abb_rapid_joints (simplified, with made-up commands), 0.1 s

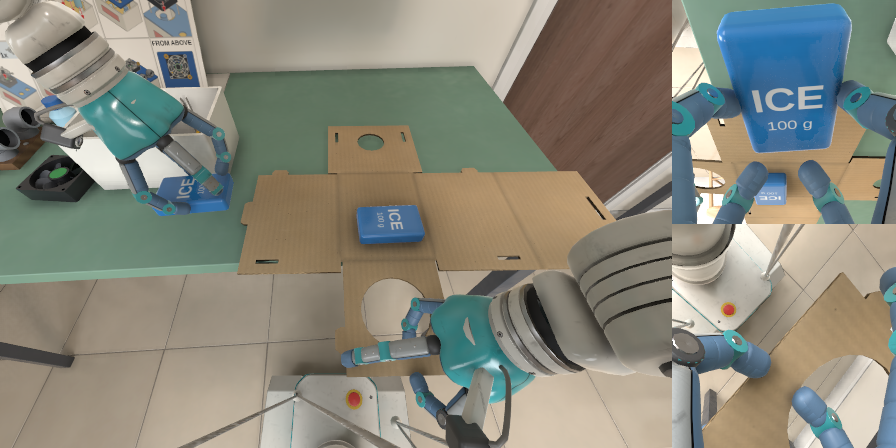R joints 24 42 -77 124 35 -59 80, 195 -81 -3, -2 45 -89, 100 6 1, 23, tips 0 -20 111, 75 0 122, 0 16 111, -75 0 122. L joints 29 40 -41 111 -119 84 102, 381 162 88, 2 -34 -94, 68 70 -24, 58, tips 0 48 123, 41 0 123, 0 -24 119, -22 0 119. Torso joints 538. Base. Head 0 54. Camera 149 0 322, 58 0 -81, 0 -100 0
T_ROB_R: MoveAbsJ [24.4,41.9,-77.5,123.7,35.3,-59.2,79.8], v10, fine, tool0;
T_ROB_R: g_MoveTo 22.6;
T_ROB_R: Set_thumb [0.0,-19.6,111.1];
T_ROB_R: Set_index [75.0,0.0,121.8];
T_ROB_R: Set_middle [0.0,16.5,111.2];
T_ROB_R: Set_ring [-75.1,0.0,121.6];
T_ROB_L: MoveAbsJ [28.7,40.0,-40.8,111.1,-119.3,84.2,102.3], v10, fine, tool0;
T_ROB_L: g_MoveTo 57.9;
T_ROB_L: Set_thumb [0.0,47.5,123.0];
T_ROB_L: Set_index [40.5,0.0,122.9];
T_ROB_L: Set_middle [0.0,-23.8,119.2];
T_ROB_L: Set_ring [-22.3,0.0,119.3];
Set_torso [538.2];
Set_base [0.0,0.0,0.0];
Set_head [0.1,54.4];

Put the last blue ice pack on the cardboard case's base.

T_ROB_R: MoveAbsJ [24.4,41.9,-77.4,123.6,35.6,-59.1,79.8], v10, fine, tool0;
T_ROB_R: g_MoveTo 7.8;
T_ROB_R: Set_thumb [0.0,-11.3,104.6];
T_ROB_R: Set_index [75.0,0.0,121.7];
T_ROB_R: Set_middle [0.0,6.6,105.5];
T_ROB_R: Set_ring [-75.5,0.0,121.7];
T_ROB_L: MoveAbsJ [33.5,32.3,-44.4,106.2,-122.8,85.1,106.0], v400, fine, tool0;
T_ROB_L: g_MoveTo 42.7;
T_ROB_L: Set_thumb [0.0,33.1,121.1];
T_ROB_L: Set_index [22.5,6.0,118.9];
T_ROB_L: Set_middle [0.0,-23.9,119.2];
T_ROB_L: Set_ring [-21.4,0.0,119.3];
Set_base [0.1,0.0,0.0];
